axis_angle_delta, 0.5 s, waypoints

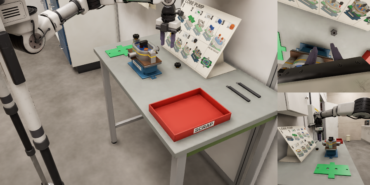R 805 -249 124, 1 0 -100, 16 -99 0, 44. Camera -76 -941 633, 56 58 -58, 70 -71 -3

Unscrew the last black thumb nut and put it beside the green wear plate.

position: -2.1 4.5 2.3; rotation: 0.01 0.00 -1.00 63.4
